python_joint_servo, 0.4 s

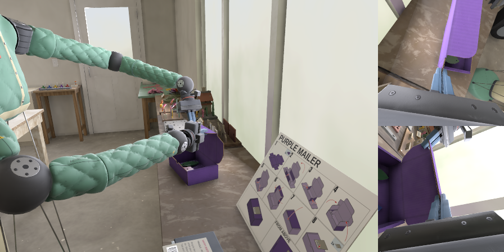R joints 48 31 -71 90 68 -1 -99, 871 68 206, 57 82 -11, 13 5 99, 2. L joints 66 53 -83 92 95 -54 -38, 835 280 176, 14 -47 -87, -93 -35 4, 2. Torso joints 867. Base. Camera 778 -999 560, 3 96 -29, 100 -4 -4
right.servo_j([0.834, 0.542, -1.247, 1.579, 1.182, -0.018, -1.725])
right.gripper.move(0.002)
left.servo_j([1.154, 0.930, -1.451, 1.599, 1.650, -0.951, -0.660])
left.gripper.move(0.002)
torso.move(0.867)
base.move(0.000, 0.000, 0.000)

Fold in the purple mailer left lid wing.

right.servo_j([0.877, 0.489, -1.444, 1.388, 0.931, 0.590, -1.711])
right.gripper.move(0.000)
left.servo_j([1.148, 0.931, -1.444, 1.597, 1.668, -0.943, -0.673])
left.gripper.move(0.000)
